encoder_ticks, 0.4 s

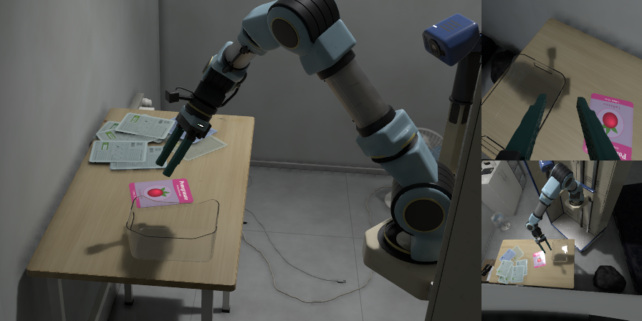R joints 54 35 -37 107 70 57 67, 370 -666 155, 55 -13 -83, -31 -95 -5, 44. Torso joints 580. Camera 1169 464 965, -58 -64 -50, -75 66 4
2660,2447,1628,3262,2848,2693,2815,44,580

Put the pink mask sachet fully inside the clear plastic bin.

2718,2574,1638,3179,2938,2652,2801,44,581
